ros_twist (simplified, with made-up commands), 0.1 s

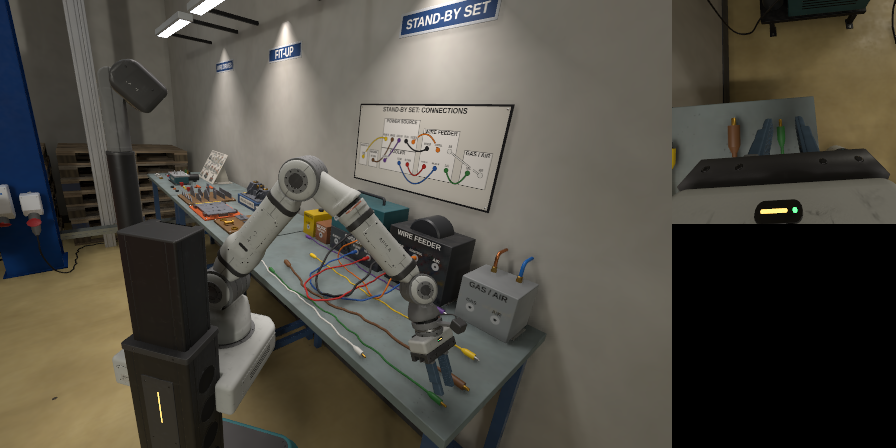R -34 -610 68, -29 -38 -88, -80 61 0, 31. Base. Camera -637 -457 616, 93 19 -31, 23 -97 7

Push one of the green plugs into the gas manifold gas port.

twist: {linear: {x: 0.020, y: 0.008, z: -0.026}, angular: {x: 0.00, y: 0.00, z: 0.00}}
gripper: {position: 0.031}
cmd_vel: {linear: {x: 0.000, y: 0.000}, angular: {z: 0.00}}
